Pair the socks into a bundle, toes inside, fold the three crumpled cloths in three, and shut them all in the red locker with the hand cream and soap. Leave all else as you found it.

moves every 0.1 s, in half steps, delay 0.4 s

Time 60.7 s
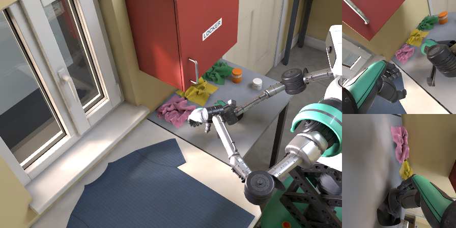C547 R532840557541574553421500561000t514549621i521559626m503558625r487551622l472553609e609785550 L503800504500600500551500414040t515480624i521426625m504425625r487425622l472423609e545764405

R506508489
R506506493500498500500
R503502496500498500500
hold
hold
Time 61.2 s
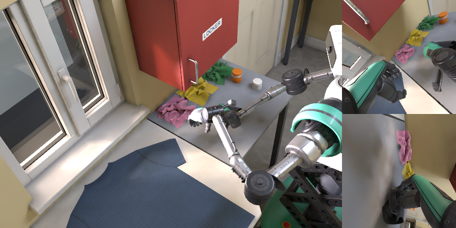C547 R534843554538574555417500556000t514549621i521559626m503558625r487551622l472553609e610787552 L503800504500600500551500414040t515480624i521426625m504425625r487425622l472423609e545764405

R500500500
Rt506527483i498475488m501489495
Rt503512494i499484494m501494498r500503500l500503500
Rt501494502i499494498m501498500r500506500l500506500
Rt500487504i498499499m501500500r500506500l500506500
Rt501486504
Rt501488503r500502500l500502500
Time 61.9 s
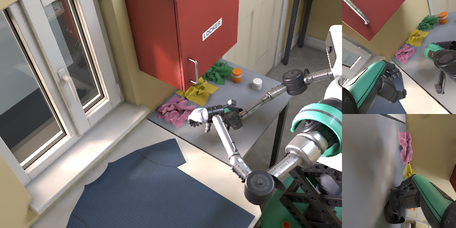C547 R534844553537574556417500555000t514549621i522559626m503558625r487551622l472553609e611788552 L503800504500600500551500414040t515480624i521426625m504425625r487425622l472423609e545764405

Rt500492501i500504500m500504500r500504500l500504500
Rt500497500l500504500
hold
hold
Rt500497499i500503500m500504500r500504500l500504500
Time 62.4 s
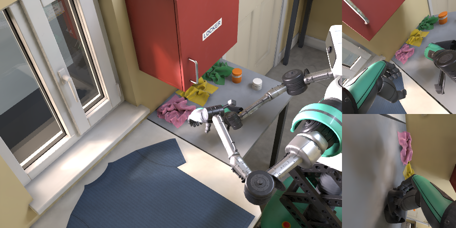C547 R534844553537574556417500555007t515535625i521558625m504557625r487558622l472559609e611788552 L503800504500600500551500414040t515480624i521426625m504425625r487425622l472423609e545764405

Ri500503500m500503500
Rt500497500
hold
Rt500496500i500504500m500504500r500503500l500503500
Rr500503500
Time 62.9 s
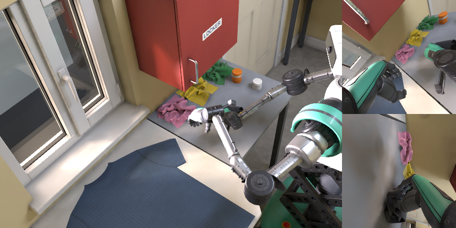C547 R534844553537574556417500555016t515531624i521562625m504563625r487563622l472565609e611788552 L503800504500600500551500414040t515480624i521426625m504425625r487425622l472423609e545764405

hold
hold
Rt500496500i500504500m500504500r500504500l500504500
Ri500503500m500503500
hold
hold
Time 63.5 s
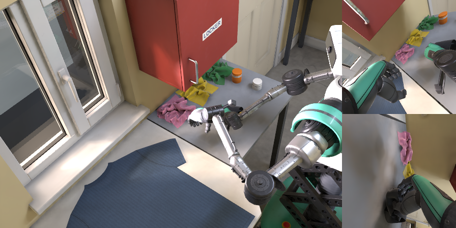C547 R534844553537574556417500555026t515526624i521567625m504568625r487568622l472569609e611788552 L503800504500600500551500414040t515480624i521426625m504425625r487425622l472423609e545764405

Rt500496500i500504500m500504500r500504500l500504500
hold
hold
hold
R500494498t500497500i500503500m500503500r500502500l500503500
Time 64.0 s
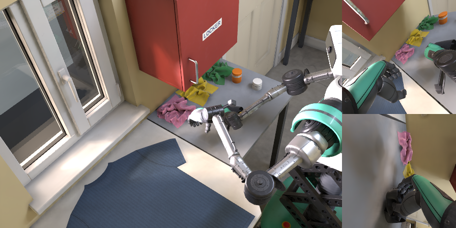C547 R534844553537574556417500555033t515523624i521571625m504571625r487572622l472573609e611788552 L503800504500600500551500414040t515480624i521426625m504425625r487425622l472423609e545764405

R497486495500500502500r500502500
R495476493497500504500t500495500i500505500m500505500r500505500l500505500
R494466491495500503500i500503500
R494460491493500503500t500495500i500504500m500504500r500505500l500504500
R494458491493500505500i500503500m500503500l501503500
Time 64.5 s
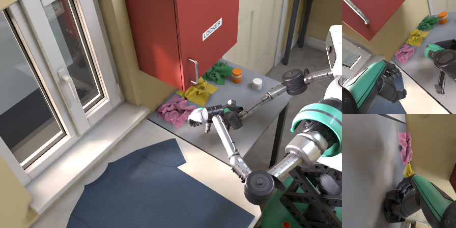C547 R534843552537574556417500555042t515518624i521576625m504576625r487576622l472578609e611788552 L503800504500600500551500414040t515480624i521426625m504425625r487425622l472423609e545764405

R498462498491500504500t500495500i500504500m500504500r500504500l501504500e499480526
R507466507489498506500i500503500e503476544
R516468520486498509500t500496500i500504500m500504500r500504500l500502500e516478564
R525470529482496511500l500502500e527478579
R535472540477496512500t501497500i500504500m500503500r500503500l500503500e543484590
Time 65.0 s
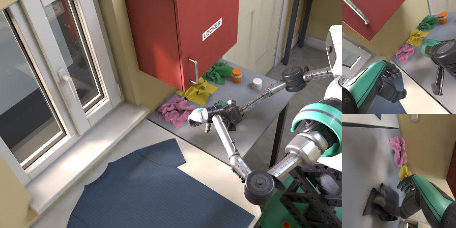C547 R532834550534579552416500555054t515512624i521581625m504582625r487582622l472584609e610785554 L503800504500600500551500414040t515480624i521426625m504425625r487425622l472423609e545764405

R541470547473494513500
R547470552471494512500t500497500i500503500m500503500r500503500l500503499
R548472557471492514500t500497500
R549474559471492514500t500496500i500503500m500504500r500504500l500503499
R550478557471492514500
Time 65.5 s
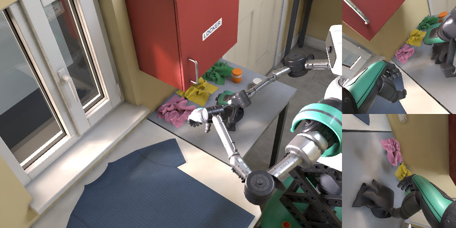C547 R538826556524589539415500552064t515507624i521587625m504586625r487587622l473589609e616780572 L503800504500600500551500414040t515480624i521426625m504425625r487425622l472423609e545764405

R546480554473494513500t500497500i500504500m500504500r500504500l500503499e595498556
R543482551475494511500
R536486542480494510500t500496500i500503500m500503500r500503500l500503499
R528490534484496507500t500497500i500502500
R518492522489498504500 L500500500
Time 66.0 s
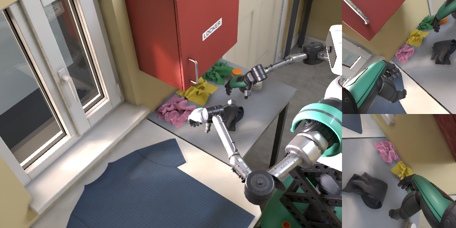C547 R551819570508599515411500545072t515503624i521590625m504591625r487591622l472593608e640782594 L503800504500600500551500414040t515480624i521426625m504425625r487425622l472423609e545764405

R508496510
hold
R500500500500500500500
hold
Rt500499500i500502499m500501500
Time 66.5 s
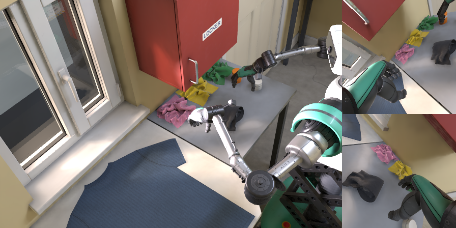C547 R558816578500600500409500541080t515499624i521594625m504594625r487595622l472596607e659781601 L503800504500600500551500414040t515480624i521426625m504425625r487425622l472423609e545764405

Rt500490499i500512496m500507498r500503499
R500500500t499479494i500524490m500517494r500513496l499506497
Rt500471487i500529486m500527489r501520493l499515491
Rt500475484i500522487m500526487r500529486l498522485
Rt499485488i500514490r501521489l498521483
Rt500494493m500511493
Rt501498497r500507495
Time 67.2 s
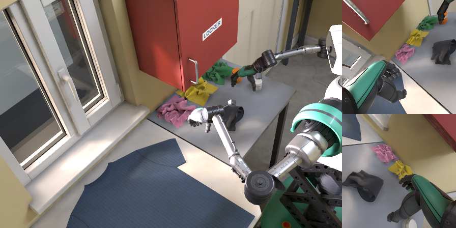C547 R558816579500600500409500541096t515489623i521606622m504601623r487599621l472597606e659781601 L503800504500600500551500414040t515480624i521426625m504425625r487425622l472423609e545764405

Rl500504495
R498500498500496500500i500499501m501500500l499504495
R496500497500492500500
R495500495500488500500t500502502m500498501r500499501l499504495
R495502493500482500500t499501501m500499500
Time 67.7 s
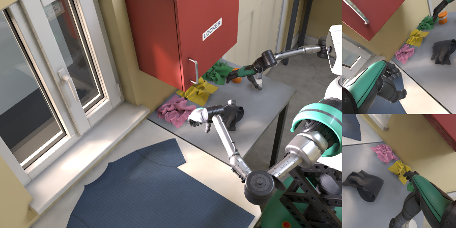C547 R558816579500600500409500541096t515464607i521630607m503630609r488627607l471619590e659781601 L503800504500600500551500414040t515480624i521426625m504425625r487425622l472423609e545764405

R494502491500478500500i500499501m500499500l499503497
R492502490500476500500t500504503i500497502m500498501
R490502488500474502500t500501501i500499501m500500501r500499501l500501499
R490504488500472502500t500505504i500497502m500499501
R491504486500470500500t500499500i500499500m500501500r500499501
